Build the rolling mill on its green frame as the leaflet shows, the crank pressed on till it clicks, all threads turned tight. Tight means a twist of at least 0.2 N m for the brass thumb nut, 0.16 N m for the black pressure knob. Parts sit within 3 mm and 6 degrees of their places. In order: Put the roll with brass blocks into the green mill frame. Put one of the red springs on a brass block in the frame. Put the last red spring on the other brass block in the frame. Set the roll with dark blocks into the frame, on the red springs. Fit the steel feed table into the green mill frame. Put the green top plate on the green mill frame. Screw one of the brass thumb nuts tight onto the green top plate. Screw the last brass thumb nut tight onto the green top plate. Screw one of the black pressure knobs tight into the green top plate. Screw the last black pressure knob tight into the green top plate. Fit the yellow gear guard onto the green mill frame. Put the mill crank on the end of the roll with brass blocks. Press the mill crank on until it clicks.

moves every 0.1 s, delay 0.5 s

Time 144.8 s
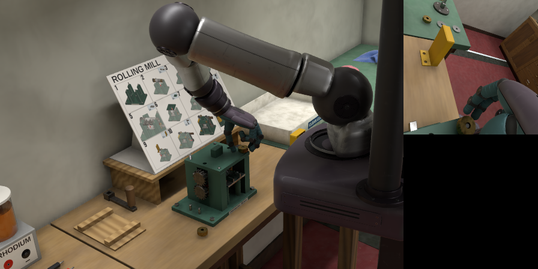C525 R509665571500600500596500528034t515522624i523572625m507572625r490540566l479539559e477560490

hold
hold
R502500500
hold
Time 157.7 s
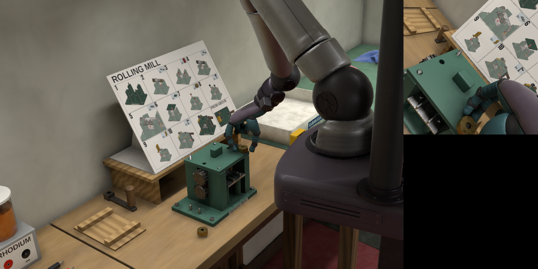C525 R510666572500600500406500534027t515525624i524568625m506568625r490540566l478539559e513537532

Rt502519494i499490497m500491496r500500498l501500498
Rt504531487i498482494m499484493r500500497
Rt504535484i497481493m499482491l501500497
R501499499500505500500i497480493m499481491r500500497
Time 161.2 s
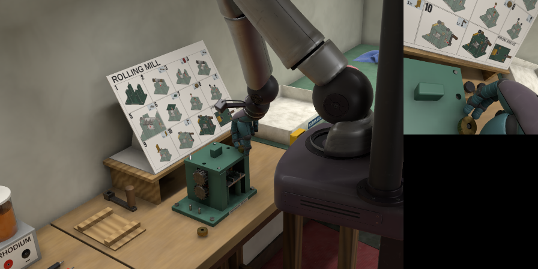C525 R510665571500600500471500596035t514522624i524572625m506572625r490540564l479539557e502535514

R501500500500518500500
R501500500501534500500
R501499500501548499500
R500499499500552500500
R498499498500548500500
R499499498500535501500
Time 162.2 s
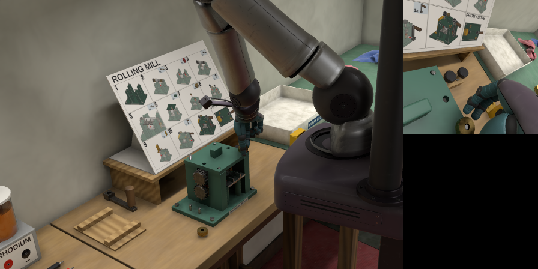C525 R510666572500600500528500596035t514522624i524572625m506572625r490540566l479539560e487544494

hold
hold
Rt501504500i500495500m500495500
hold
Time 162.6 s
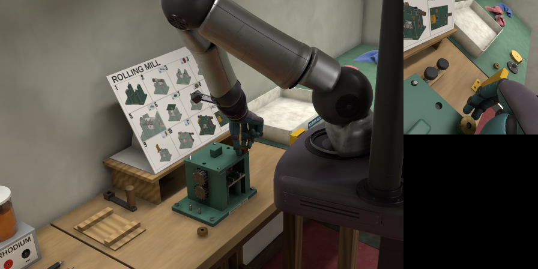C525 R510665571500600501550500586035t514522624i524572625m506572625r490540566l479539560e483549488

Rt500504500i500495500m500495500
Rt500504500i500495500m500495500
Ri500495500m500495500
Rt500504500i500499500m500501500
Rt500504500m500501499
Rt500499500i499498499m500498499
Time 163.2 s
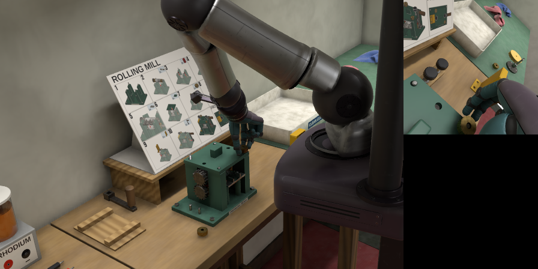C525 R510665571500600500550500587027t515525624i524567625m506567625r490540566l479539560e483549488

R501500500t501512496i498490497m500490497r500500499l500501499
Rt503525490i498483495m499484494r500500497l501500497
Rt504535484i497479493m499481492
Ri497481493r500500497l501501497
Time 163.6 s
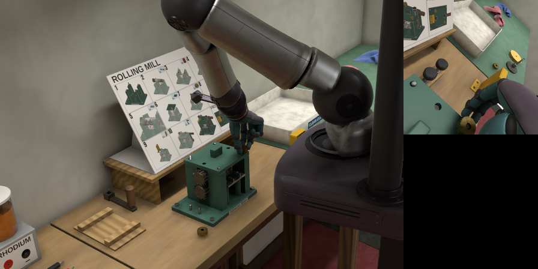C525 R510665571500600501550500587022t515528624i524565626m506566626r490540566l479539560e483549488

R501499500500506500500r500500497l501501497e499502499
R501500500499515500500
R501500501499524500500r500500497l500500498
R501500501500529500500
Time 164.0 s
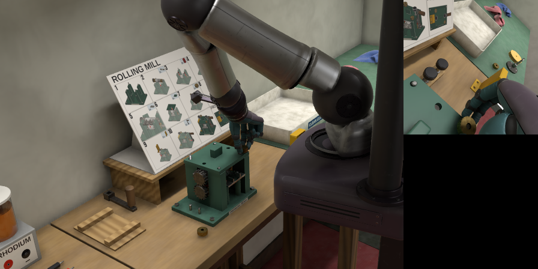C525 R510666571500600500550500587017t515531624i524563625m506563625r490540564l479539558e483549488

R501500500500531500500r500501497l500500498e484527493
R501500500500531500500
R501500500500531501500
R501500500500530501500t506534485i496481493r500501498l500501499
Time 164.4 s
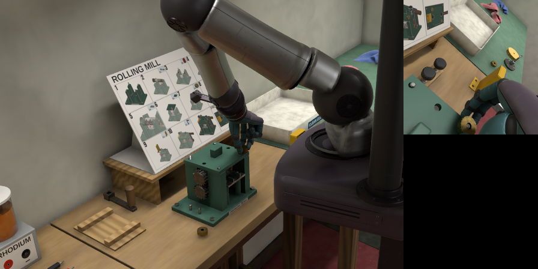C525 R510665571500600500559500581016t514531623i524563625m506563625r490540561l479540554e481552487

R502499500500530500500
R502499500499531500500t511533485m499481491r499501499l500501499
R502500499499525500500
R501499499499516500500t514534485r499502499l500501499
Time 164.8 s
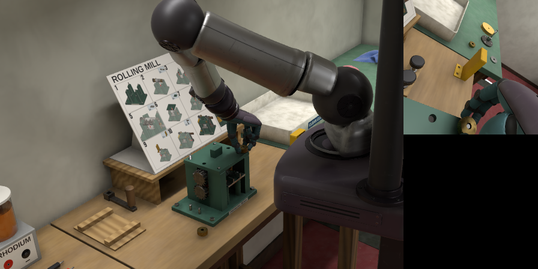C525 R509666572500600500584499555016t513531623i525562625m506563625r490541558l479540552e476560485

R501499499t516534484i497483493
hold
Rt518534484
R501499499500500501500
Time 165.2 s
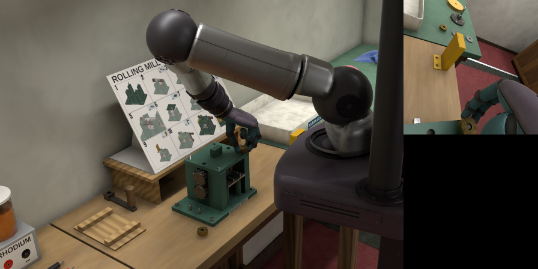C525 R510666572500600500598500521015t508532623i524561625m507563625r490542556l478541551e474566490

Rt519534484m498480490
hold
Rt520535483
Rt511519494i498491497m498489496
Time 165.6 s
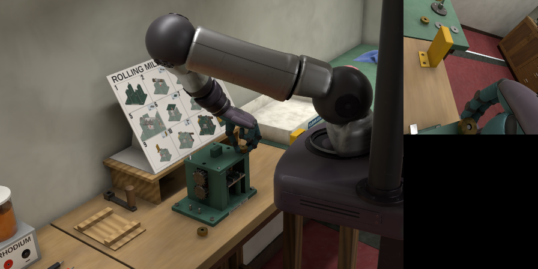C525 R510666572501600500599499512015t507532623i524561625m507563625r489543556l478542551e474567491

Rt499500500i500499500m499500500
Rt499498500i500502500m499502500
Rt500496500i500504500m499504500
Rt503491500i500509499m499508499r500499502l500499501
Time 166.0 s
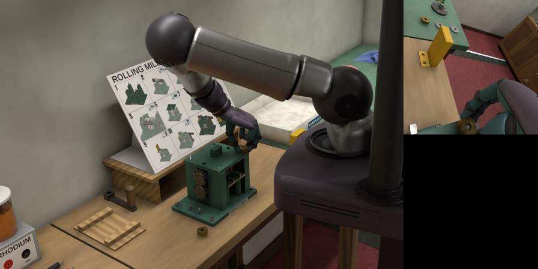C525 R510665572500600500599500513016t508531623i524561625m509563625r489543556l478542551e474567491

Rt506491501i499509500m499508500r501496504l501497503
Rt506495501i499506500m499503500r500499505l500499504
Ri500502500r500499503l501499503
Rt503501500i500499500r500501505l501499506
hold
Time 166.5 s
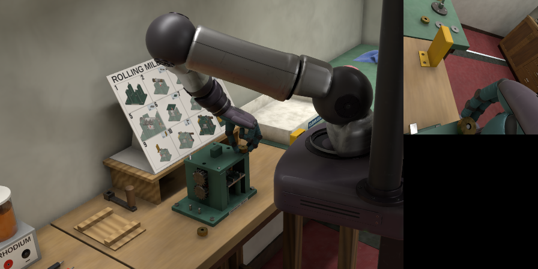C525 R510665572500600500599500512026t508527623i524566625m508568625r489543556l478542551e474566491

hold
R501493500m499500500r500500502
R501486500
R501480500r500499501
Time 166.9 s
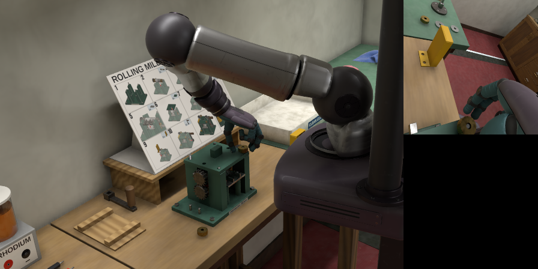C525 R510665572500600500599500512035t514522624i524572625m507572625r490541561l478539556e474566491

R502479500r500499501
R502485500
hold
R501498500
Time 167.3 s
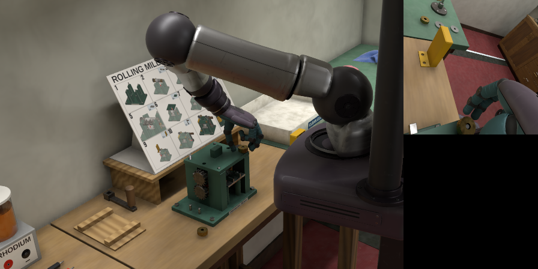C525 R509663572500600500599500512034t515522624i524571625m506572625r490541565l479539559e474565491

hold
hold
R501496493500497500500t500499500i500501500m500501500
R501494484500493500500
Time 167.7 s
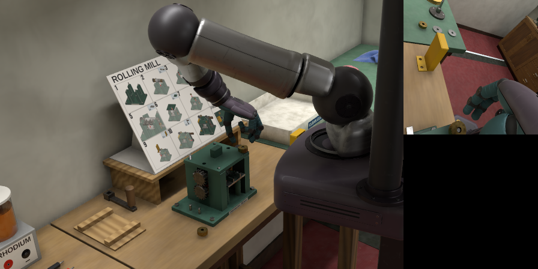C525 R510658571500600500599500512034t515522624i524571625m506572625r490540566l479539559e476562489

R499494473500484500500
R497497464500474500500
R492501457500462500500
R488505452500452500500
R484509452500445500500
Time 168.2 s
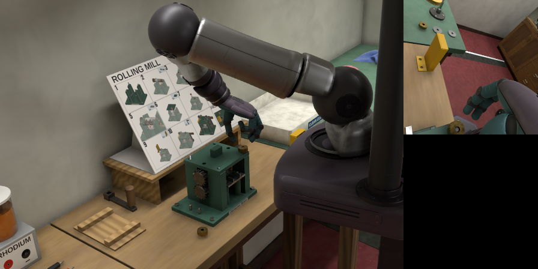C525 R509657569500600500599500515035t515522624i524572625m506572625r490540566l479539559e476560486

R481512454500442500500
R477515459500441500500
R474517463500440500500
R472519467500440500500
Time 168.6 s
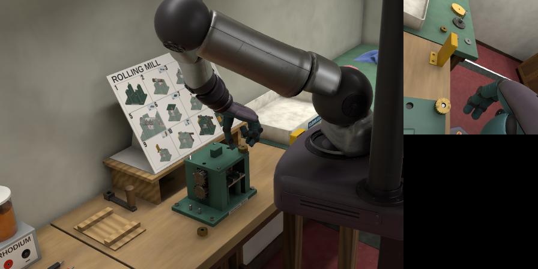C525 R507657556500600500585500553036t515521624i524572625m506573625r490540566l479539559e483552468

R470522470500440501500
R469527473500440501500
R469532477499440501500e469524527
R470537481499442501500
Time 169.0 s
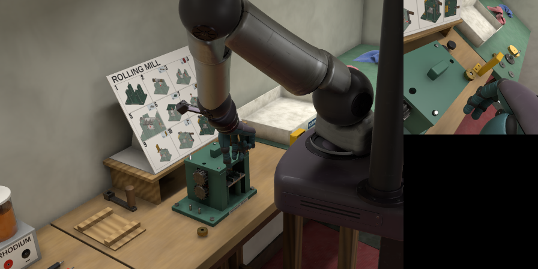C525 R499662540501600500530500596036t515521624i524572625m506573625r490540566l479539559e494544455

R473541485499446501500
R480543490499455501500
R487542495499465501500e465560524
R494535498499476501500e475551518
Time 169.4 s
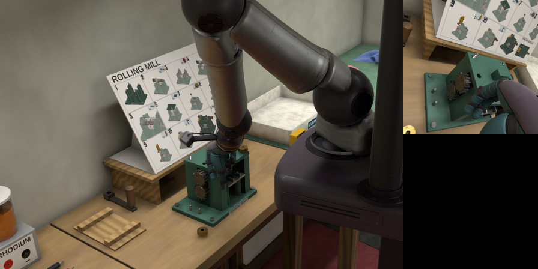C525 R489671531501600501458499591036t515521624i524572625m506573625r490540566l479539559e491546460

R498526501499485501500e483538513
R500515501e491522507
R500507501499497500500
hold
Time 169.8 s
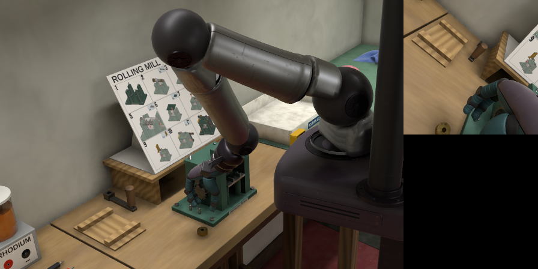C525 R480685526501600501415500553036t515521624i524572625m506573625r490540566l479539559e477565468

R501500501
hold
hold
hold
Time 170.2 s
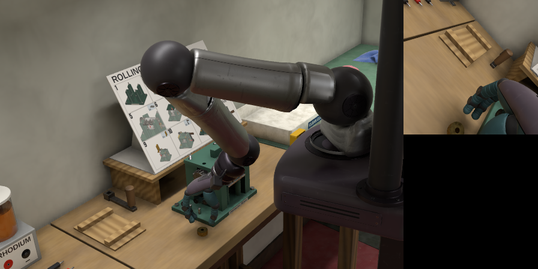C525 R480692525500600500409500541036t515521624i524572625m506573625r490540566l479539559e472575471

R501499501
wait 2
R501506501
R501513502
R501517502
R501517502
R501515500
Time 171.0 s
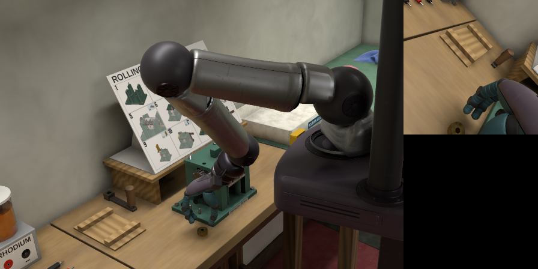C525 R479692526500600500409500541036t515521624i524572625m506573625r490540566l479539559e472575472

R501512500
R501507500
hold
hold
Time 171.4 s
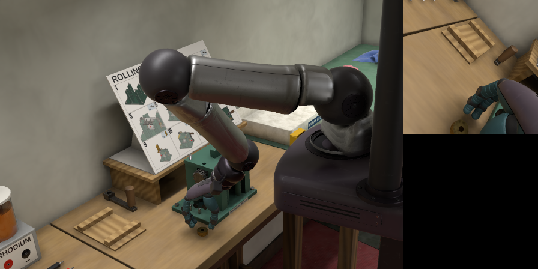C525 R479697526500600500409501541036t515521624i524572625m506573625r490540566l479539559e471580473

hold
R502500500
R502500499t500504500i500495500m500495500
Re500503494
